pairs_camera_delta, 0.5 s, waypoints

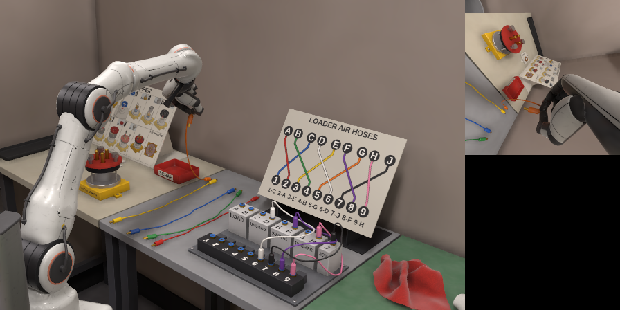R -125 -136 1924, 45 56 70, -70 -27 67, 0, tips 21 57 154, 27 72 156, 9 63 93, -14 60 83, -31 58 75. Base. Camera 890, 2 -93 -36

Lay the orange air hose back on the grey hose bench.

position x=-69 y=+97 z=-43 rotation rx=-21.2 ry=-9.1 rz=+18.8 thumb thumb_x=+6 thumb_y=+22 thumb_z=-12 index index_x=+4 index_y=-21 index_z=-15 middle middle_x=+0 middle_y=+1 middle_z=-1 ring ring_x=-1 ring_y=+1 ring_z=-1 little little_x=+1 little_y=+1 little_z=-1 | base forward=+0 left=+0 turn_left=+0.0
